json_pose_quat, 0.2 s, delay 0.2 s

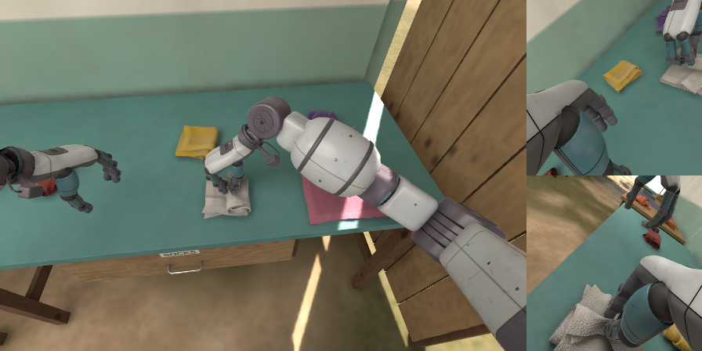R 622 52 858, 0 2 -100, 1 100 2, 1, tips 21 43 154, 30 64 155, 5 65 154. L 576 346 944, 0 0 -100, -92 39 0, 71, tips 21 -13 153, 30 -104 155, 6 -104 155. Base. Head -6 52. Camera 183 -7 1451, 62 -6 -78, -10 -99 0
{"right": {"position": [0.622, 0.052, 0.858], "rotation": [0.001, 0.005, 1.000, 0.010], "gripper": 0.001, "thumb": [0.021, 0.043, 0.154], "index": [0.030, 0.064, 0.155], "middle": [0.005, 0.065, 0.154]}, "left": {"position": [0.576, 0.346, 0.944], "rotation": [0.002, 0.554, -0.833, 0.000], "gripper": 0.071, "thumb": [0.021, -0.013, 0.153], "index": [0.030, -0.104, 0.155], "middle": [0.006, -0.104, 0.155]}, "base": [0.000, 0.000, 0.000], "head": [-0.101, 0.901]}

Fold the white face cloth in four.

{"right": {"position": [0.622, 0.056, 0.845], "rotation": [0.002, 0.005, 1.000, 0.011], "gripper": 0.000, "thumb": [0.024, 0.066, 0.146], "index": [0.029, 0.050, 0.149], "middle": [0.006, 0.058, 0.151]}, "left": {"thumb": [0.022, -0.013, 0.153], "index": [0.030, -0.103, 0.155]}, "head": [-0.100, 0.900]}
